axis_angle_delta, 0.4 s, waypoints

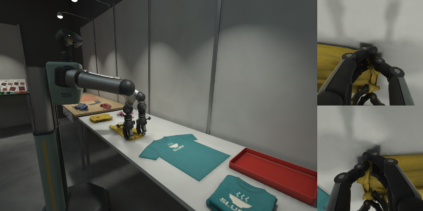R 437 -131 20, -1 0 -100, -34 94 0, 3, tips 0 -9 144, 23 -6 144, 0 11 146, -23 4 146. L 558 -88 21, -1 0 -100, 33 -94 0, 2, tips 0 8 145, 23 5 144, 0 -12 147, -23 -7 146. Base. Camera 226 -1251 533, 37 90 -22, 93 -38 1

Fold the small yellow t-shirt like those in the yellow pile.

right position: -0.1 -0.2 0.0; rotation: -0.35 0.37 -0.86 0.3; gripper: 0.0; thumb: 0.0 1.0 -0.5; index: 0.0 0.0 0.0; middle: 0.0 -0.7 -0.3; ring: 0.0 -0.5 -0.2
left position: 0.0 0.0 0.2; rotation: -0.63 -0.69 0.35 0.2; gripper: 0.0; thumb: 0.0 -1.3 -0.6; index: 0.0 0.0 0.0; middle: 0.0 0.9 -0.3; ring: 0.0 0.6 -0.2
base: 0.0 0.0 0.0
